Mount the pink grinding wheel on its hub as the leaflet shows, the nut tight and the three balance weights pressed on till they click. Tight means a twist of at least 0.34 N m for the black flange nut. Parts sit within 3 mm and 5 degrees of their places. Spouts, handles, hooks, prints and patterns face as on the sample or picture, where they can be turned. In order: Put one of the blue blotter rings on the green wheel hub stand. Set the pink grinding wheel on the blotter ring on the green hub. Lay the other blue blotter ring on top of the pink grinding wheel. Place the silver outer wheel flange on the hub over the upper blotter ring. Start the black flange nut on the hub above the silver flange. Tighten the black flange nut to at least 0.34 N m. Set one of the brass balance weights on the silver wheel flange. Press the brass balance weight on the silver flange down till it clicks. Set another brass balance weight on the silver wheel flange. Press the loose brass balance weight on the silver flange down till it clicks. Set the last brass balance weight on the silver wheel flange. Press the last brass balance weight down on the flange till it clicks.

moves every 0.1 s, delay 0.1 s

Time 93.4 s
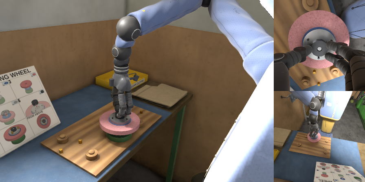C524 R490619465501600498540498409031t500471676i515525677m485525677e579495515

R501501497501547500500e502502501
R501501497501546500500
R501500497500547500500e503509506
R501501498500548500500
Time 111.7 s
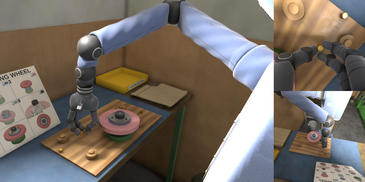C524 R453633450492600501401492510002t500486676i515515679m485506676e545513508

R534465521500506499500t500505498m500500499e541484515
R537469524500506499500t500506498i500491497m500499499e545486516
R539474526500506499500t500507497m500498499e548479511
R541479527500506499500t500508497i500490496m500498499e550475507
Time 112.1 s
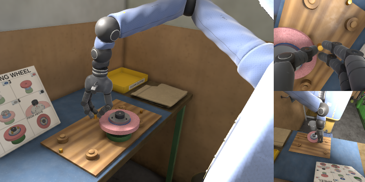C524 R467618459491600501402491518003t500486677i515515679m485507676e563505514

R542486526500506499500t500509497i500489496m500497499e549486510
R541496525500506499500e546500514
R533506522500505499500t500506497m500499500
R521514514500505499500t500505498i500490497m500501501
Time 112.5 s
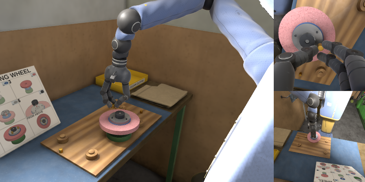C524 R485613471491600502404491527000t500487676i515515679m485505675e585498519

R510515506501504499500t500504498m500502501
R503509500t500503499i500492497m500503501
R501503498m500503501
Ri500493497
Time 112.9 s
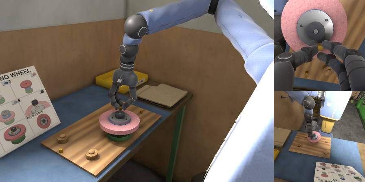C524 R491618476492600502406492532002t500486677i515515679m485506676e590502522

hold
R500499499500501500500
hold
hold
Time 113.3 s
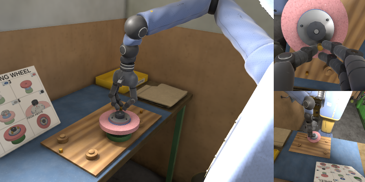C524 R492619476492600503406492533003t500486677i515514679m485508677e590502522

R500500497
R500501496
R500502496
R500503497
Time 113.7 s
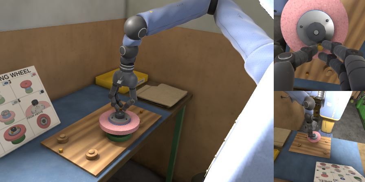C524 R491619475492600503406492533003t500486677i515515679m485508677e589503522

R500503498
R500502499
hold
hold
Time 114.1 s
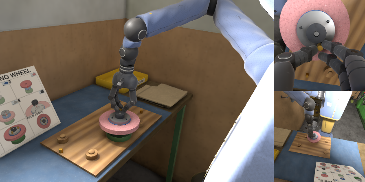C524 R491621475492600503406492533003t500486677i515514679m485508677e589504522

R500498498t500503499i500495498
Rt500501499i500498499
R500497498t500499500i500501500m500501500
Rt500498500i500502500m500503500
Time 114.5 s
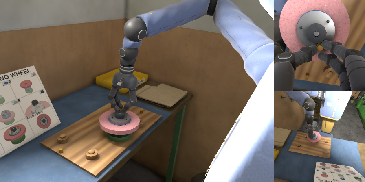C524 R491621475492600503406492533004t500485677i515515679m485508677e589504522

Rt500497500i500503500m500504500
R500498499t500496500i500504500m500505500
Rt500493500i500507500m500511501
Ri500505499m500510501
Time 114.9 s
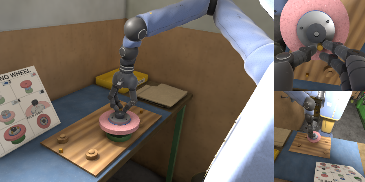C524 R491620475492600503406492533012t500481677i515519679m485512677e589504522

Rm500508501
hold
R500497498
R500493498m500501500
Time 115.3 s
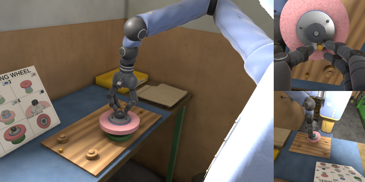C524 R491620475492600503406492533023t500476677i515522678m485521678e589504522

R499489499e504495499
R498487499e503493498
R494489499
R487492500
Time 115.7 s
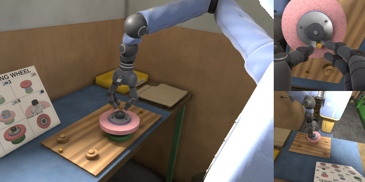C524 R491616475492600503406492533024t500476677i515523678m485522678e589500521

R484496501
R487500500
R493503499
R498504499
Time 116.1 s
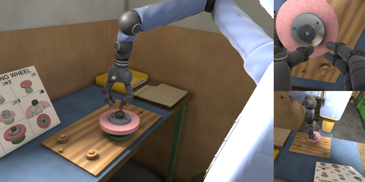C524 R485615476493600502406492533024t500476677i515523678m485522678e585500520

R500504499
R500504499
R500505498
R500506498t500499500
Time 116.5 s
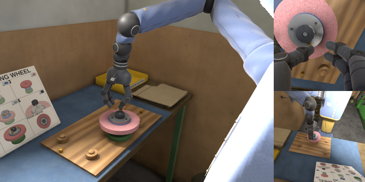C524 R485617476493600503406492533023t500477676i515523678m485522678e584502520

R500506499
R499506499
Rt500498501
hold
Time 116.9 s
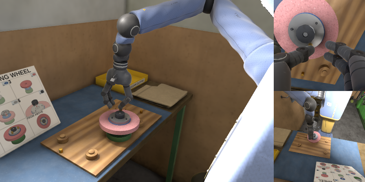C524 R485618476493600502406493533023t500477675i515523678m485522678e583502520

Rt500497502
R500504498
R500501498
R497496496500499501500e501497499
R490489490500496501500t500497502
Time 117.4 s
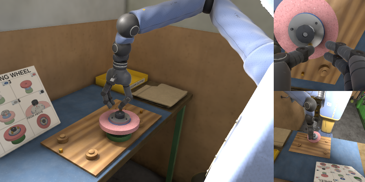C524 R485617476494600502406493533024t500476676i515523678m485522678e583501520

R480487481501491501500
R469495471501484501500t500501499
R462504465500479501500t500502499e458500485
R459510463500477500500e454501482
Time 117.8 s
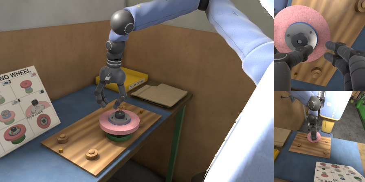C524 R476614469492600502402492519026t500474678i515523678m485522678e574499516

R459512463500476501500e454505481
R459515463500476501500e455508481
R460516464499476501500e455509480
R461517465499475501500e456510478
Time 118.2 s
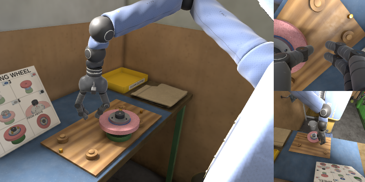C524 R459620453493600499402493484024t500476677i515523678m485522678e554499507

R462519466500476501500e457512477
R462522466500476501500e457514475
R466521469500476501500e462513476
R473521475500477501500e469513480
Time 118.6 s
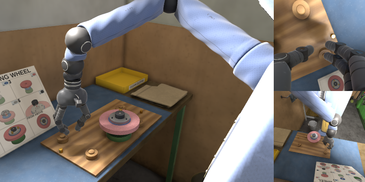C524 R441629438494600496414492450024t500476677i515523678m485522678e534503495

R482517483500482501500e479511486
R491512491500488501500e489508493
R497506497500494501500
R500501499
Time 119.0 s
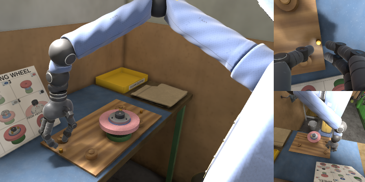C524 R433637431495600494431492428024t500476677i515523678m485522678e524507488

hold
hold
R501504499500500500500
R502510499
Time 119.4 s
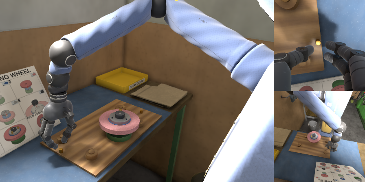C524 R433637431494600494432492427024t500476677i515523678m485522678e524507488

R502513499
R502512500
R501510499
R501507499
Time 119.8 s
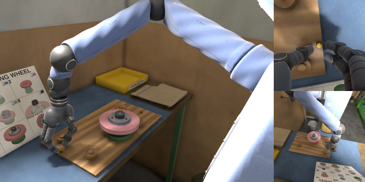C524 R433643431495600494432492427024t500476677i515523678m485522678e522511489

hold
R500500499
hold
R500499498
Rt500505500i500497500m500496500
